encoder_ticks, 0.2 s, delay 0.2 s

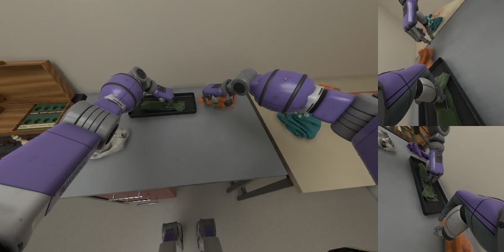R joints 87 47 -81 90 67 -38 0, 581 -141 893, 14 0 -99, 70 71 9, 7, tips 15 31 124, 15 62 125, 6 44 75, -10 40 66. L joints 82 6 -37 28 72 -66 -93, 645 66 839, 22 0 -97, -1 100 0, 0, tips 8 -47 124, 18 -46 124, 6 -46 63, -10 -43 56. Torso joints 465. Base. Head -5 55. Camera 142 -6 1341, 57 -5 -82, -9 -100 0
3033,2578,1123,3072,2811,1619,2045,7,15,31,124,15,62,125,6,44,75,-10,40,66,2979,2116,1624,2362,2869,1293,988,0,8,-47,124,18,-46,124,6,-46,63,-10,-43,56,465,0,0,2048,1992,2673

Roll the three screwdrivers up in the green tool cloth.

3033,2578,1123,3071,2812,1619,2045,7,14,31,124,15,62,125,6,44,75,-10,40,66,2987,2110,1627,2347,2867,1309,982,0,16,-60,120,20,-35,119,6,-45,63,-10,-43,56,465,0,0,2048,1992,2673
